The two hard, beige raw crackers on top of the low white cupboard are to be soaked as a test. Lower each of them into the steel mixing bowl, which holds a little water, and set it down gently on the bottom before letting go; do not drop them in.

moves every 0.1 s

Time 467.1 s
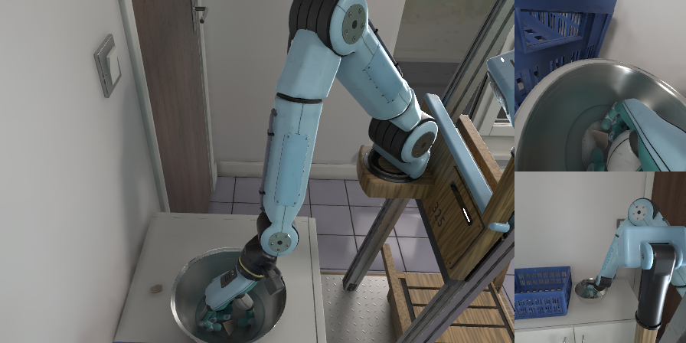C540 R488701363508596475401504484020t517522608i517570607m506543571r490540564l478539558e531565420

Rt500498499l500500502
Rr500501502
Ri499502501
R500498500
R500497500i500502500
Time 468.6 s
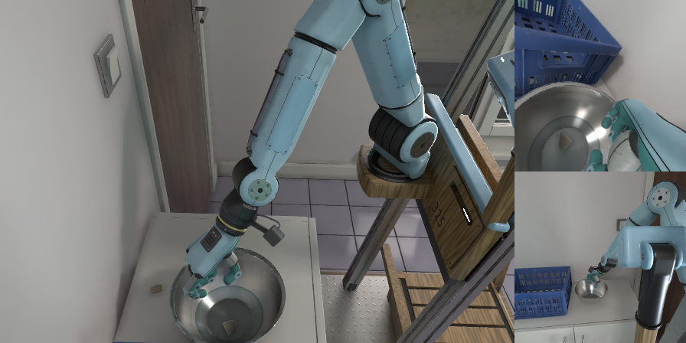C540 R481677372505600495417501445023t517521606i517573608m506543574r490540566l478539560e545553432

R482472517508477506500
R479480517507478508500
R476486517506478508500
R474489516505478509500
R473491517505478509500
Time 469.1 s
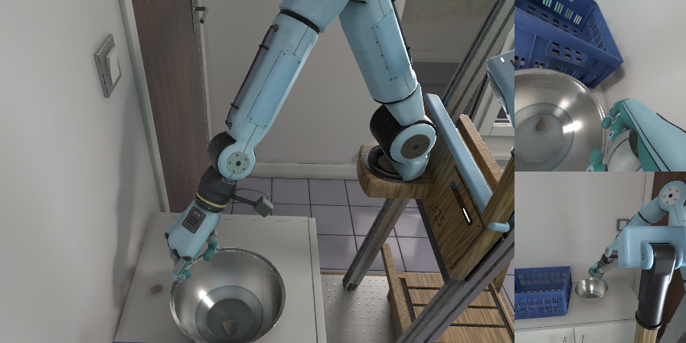C540 R472670379495600505438500422023t517521606i517573608m506543574r490540566l478539560e542552444

R473492517505478509500
R472492517505478509500
R472493517505478509500
R471496518505478509500
R469502519504478509500
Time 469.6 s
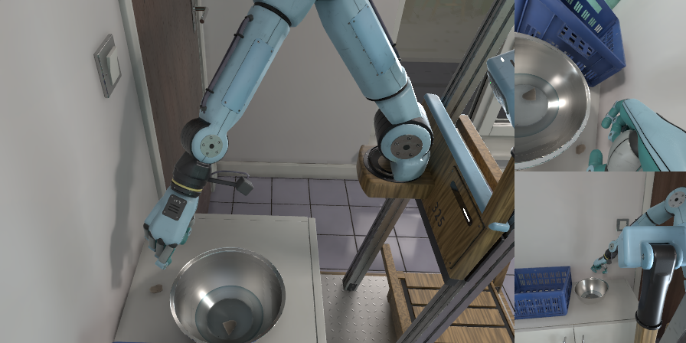C540 R460668386480598508464501407023t517521606i517573608m506543574r490540566l478539560e532556458

R469510519503478510500
R472520515501478510500
R477528510500478511500
R482534505499478510500
R485536501499478511500
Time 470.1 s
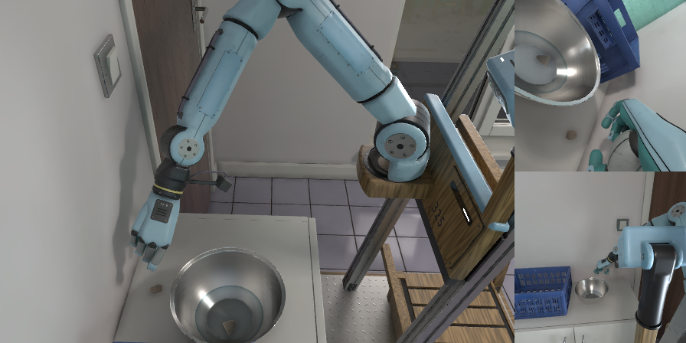C540 R449678390465594502495500400023t517521606i517573608m506543574r490540566l478539560e517570474

R487537500498478510500
R489537499498478510500
R491534499498480509500
R494530499499483509500
R498524499499486507500
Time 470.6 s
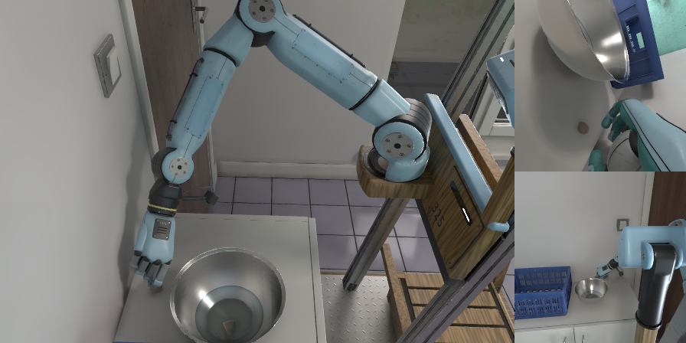C540 R445690390455589490520499402023t517521606i517573608m506543574r490540566l478539560e504590487

R500518499499489505500
R501511499
R501505499500497502500
hold
R501499500
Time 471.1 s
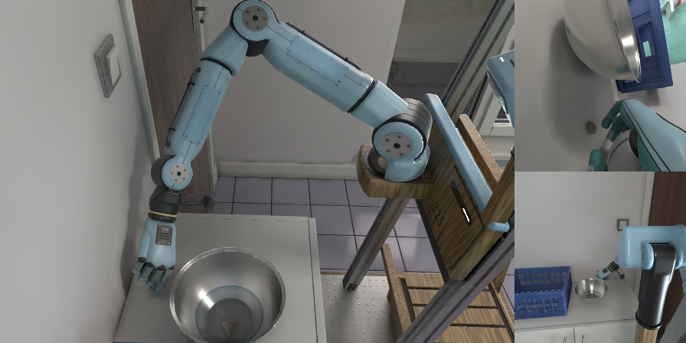C540 R444695389452586485530500405023t517521606i517573608m506543574r490540566l478539560e500597490

hold
hold
R502500499500499500500
R502501497500498500500
R503503496
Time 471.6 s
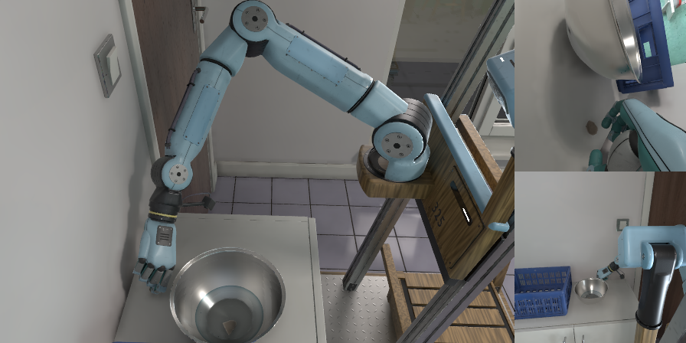C540 R444696389452587484531500405023t517521606i517573608m506543574r490540566l478539560e500598490

R503503495500497500500
R503504495
R503503495500497500500
R503503495500497500500
R503503495500497500500
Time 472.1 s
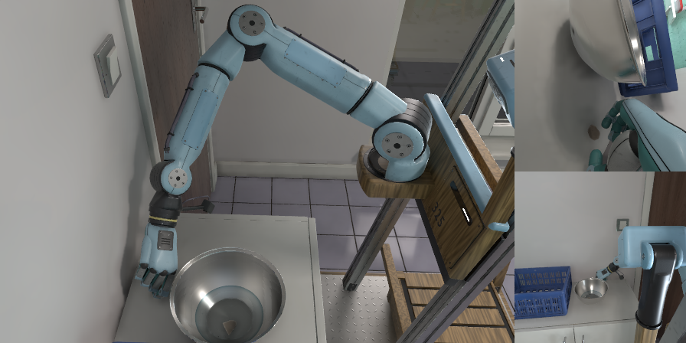C540 R445697387453587483534500406023t517521606i517573608m506543574r490540566l478539560e499600490

R502504495
R502504495500498500500
R502505497
R502505498
R502505499
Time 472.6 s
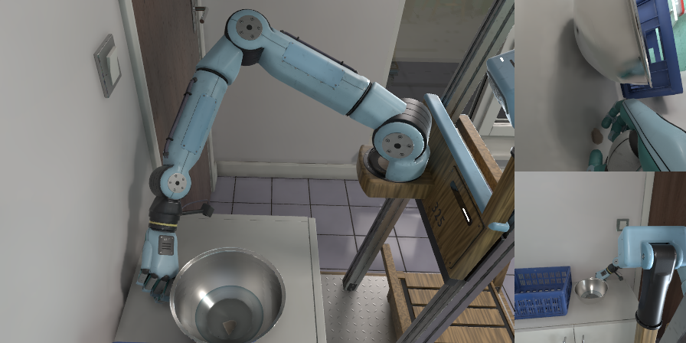C540 R446700386454587482536500407023t517521606i517573608m506543574r490540566l478539560e497603489

R501504499
R501504500
R501504500
R501504500
R501504500
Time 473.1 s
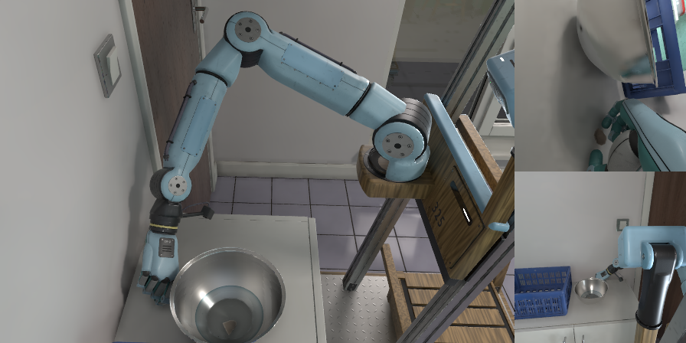C540 R446701385453587481536499407022t517521606i517573607m506543574r490540566l478539560e497604489

R501499500
hold
Rt500500501i500500501
hold
hold
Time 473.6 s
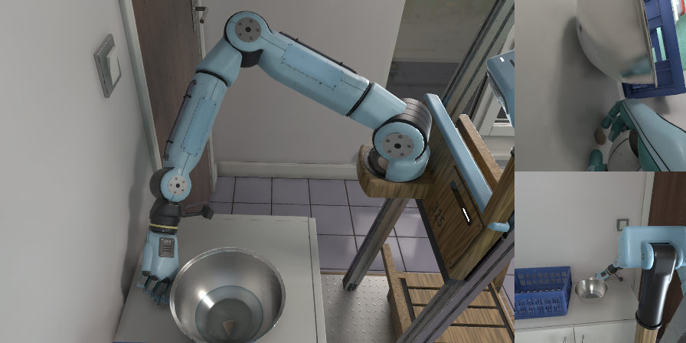C540 R446701385454587481536499407022t516521607i517573608m506543574r490540566l478539560e497604489

R501499500
Rt500503500i500497500
Rt501505500i501495500
hold
Ri501495500
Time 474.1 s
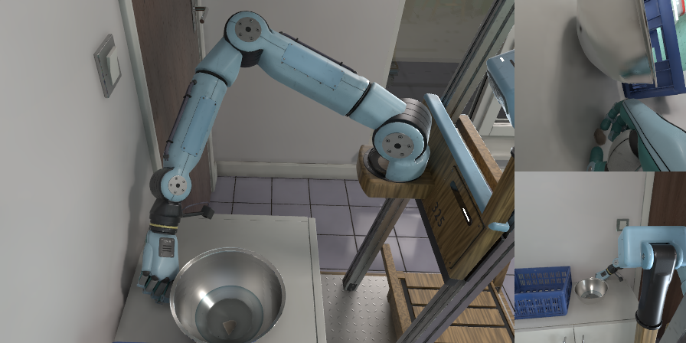C540 R446701385454587482536500407016t517525607i517569607m506543574r490540566l478539560e497604489

Ri500495500
Rt500502500i500495500
Rt500502500i500495500
Rt500503500i500495500
Rt500504500i500495500
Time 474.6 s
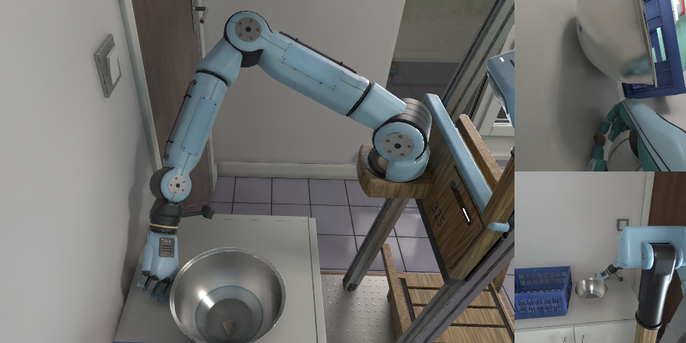C540 R446701385454587482536500407009t517529607i518562608m506543574r490540566l478539560e497604489

Ri500495500
Rt500500499i500499499
Rt501502498i501498498m500500497r500500497l501500498
hold
Rt501503499i500497499m500500497r500500497l501500497
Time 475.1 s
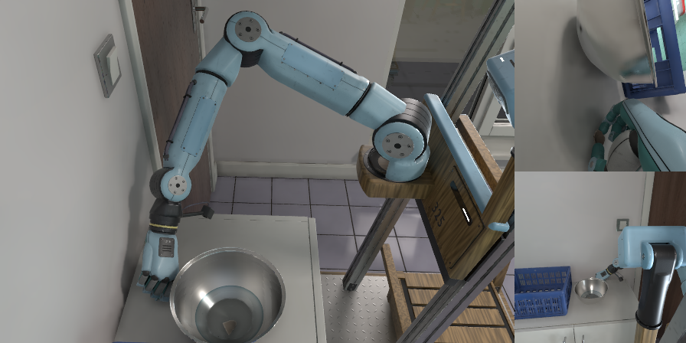C540 R446701385454587482536500407007t517530606i519561607m506543572r490540564l479539558e497604489

Ri500497500m500500497r500500497
Rm500500497r500500497l500500498
Rm500500497l500501498
Rm500500497r500501498
Rm500501498l500501498
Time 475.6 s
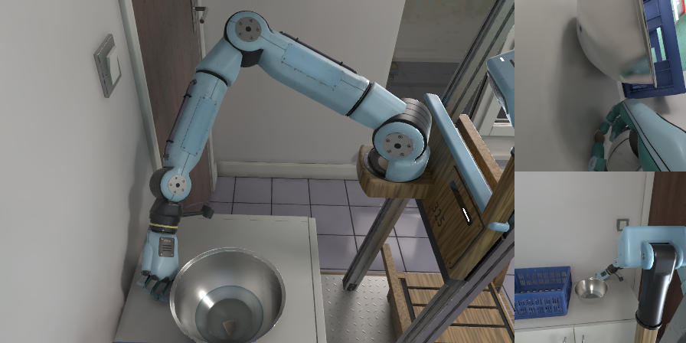C540 R446701386454587482536500407007t517531606i518561608m506544567r490541560l479540555e497604489

hold
hold
R500492506
R499483513
R498467521500503500500t500501499r500501499
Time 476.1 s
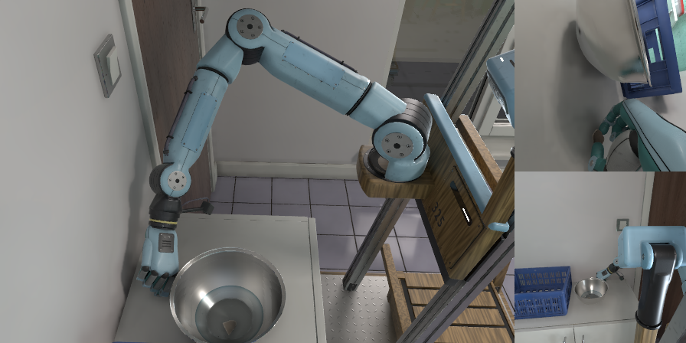C540 R446698388454587482536500407007t518531606i518561608m506544566r490541560l478540553e498603491

R498455523501507499500t499500499m500500501l500500501
R502447518501514498500r500500501
R506446509501519497500
R510447502501523496500t500501499
R512451497501525495500
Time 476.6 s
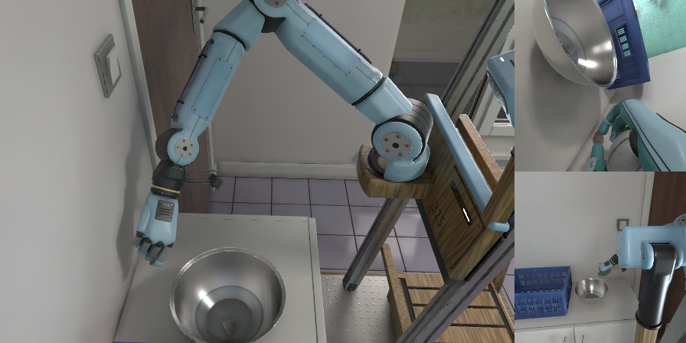C540 R447679393454589493515500401007t517530606i518560608m506544567r490541560l478540554e510583490

R518459490501525495500
R526469484501525494500
R533479479500525493500
R537485476499525493500
R538489476499524493500
